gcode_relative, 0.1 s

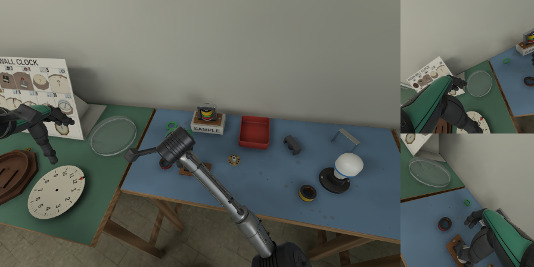R 480 -182 78, -1 1 -100, 99 12 -1, 55, tips 15 12 124, 24 82 126, 6 82 125, -10 39 65, -22 39 58. L 470 86 234, 0 0 -100, -100 0 0, 96, tips 15 12 123, 21 -106 124, 4 -106 125, -13 -107 122, -28 -104 102. Base. Camera 136 -278 617, 61 3 -79, -8 -99 -10

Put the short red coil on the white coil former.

T1 G91 G1 X6.3 Y15.4 Z-6.8 A0.0 B-0.2 C-1.8 S54.5
T2 G91 G1 X0.3 Y3.0 Z4.2
